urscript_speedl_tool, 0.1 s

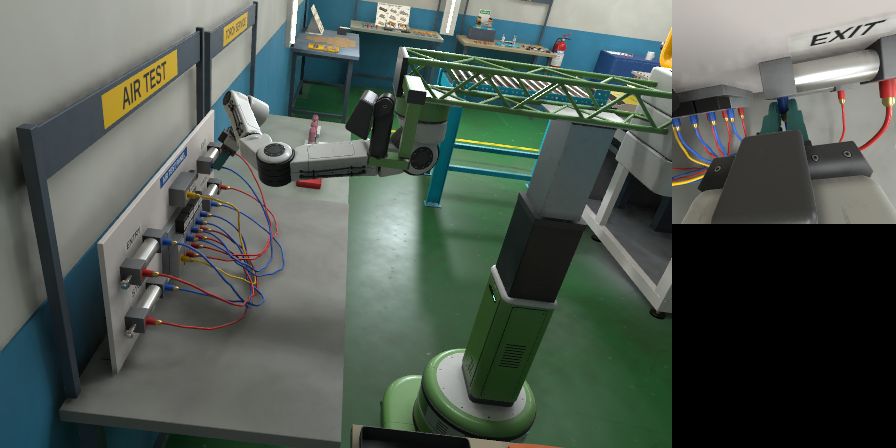R -304 703 1580, -50 87 2, 4 0 100, 14. Base. Camera 953, 6 49 87, 99 -12 0

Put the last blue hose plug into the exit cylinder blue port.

speedl(in_tool([0.000, 0.000, 0.000, 0.00, -0.03, 0.01]), a=5)
rq_move(183)
set_base([0.000, 0.000, 0.00])
